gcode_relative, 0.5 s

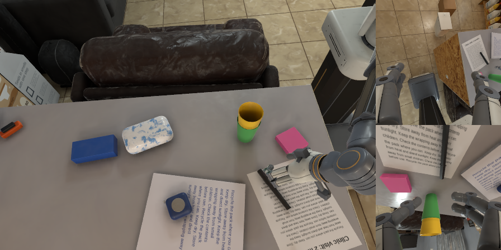R 437 -578 119, -39 -30 -87, 55 -83 4, 54, tips 0 -40 140, 12 30 131, -12 31 131. L 547 -53 318, 22 -34 -92, -25 -93 28, 126, tips 0 75 145, 12 -74 147, -12 -74 147. Camera 670 -778 777, -50 -7 -87, 2 100 -9

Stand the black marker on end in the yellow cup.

T1 G91 G1 X58.6 Y14.4 Z-31.0 A12.0 B-15.2 C-3.7 S45.8
T1 M100 (thumb) 0.0 4.2 -4.0
T1 M100 (index) 0.0 -1.6 -0.8
T1 M100 (middle) 0.0 -1.2 -0.2
